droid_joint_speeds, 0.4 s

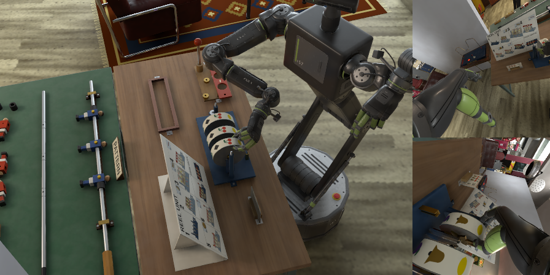R joints 76 16 -100 117 3 -87 25, 487 24 994, 79 -38 -47, 44 90 2, 31, tips 14 23 124, 24 69 125, 6 70 126, -10 43 56, -22 42 51. L joints 42 115 4 110 116 -90 20, 290 410 1306, 0 0 -100, -100 0 0, 96, tips 15 12 123, 24 -105 124, 6 -106 125, -10 -40 67, -21 -39 59. Torso joints 455. Base. Camera 1202 878 2392, -36 -52 -77, -79 61 -4

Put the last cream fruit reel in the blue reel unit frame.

[-0.05, -0.01, -0.04, -0.05, -0.09, 0.03, 0.03, 0.83, 0.000, 0.000, 0.000, 0.000, 0.000, 0.000, 0.000, 0.000, 0.000, 0.000, 0.000, 0.000, 0.000, 0.000, 0.000, 0.00, 0.00, 0.00, 0.00, 0.00, 0.00, 0.00, 0.00, 0.000, 0.000, 0.000, 0.000, 0.000, 0.000, 0.000, 0.000, 0.000, 0.000, 0.000, 0.000, 0.000, 0.000, 0.000, 0.000, 0.000, 0.000, 0.000]
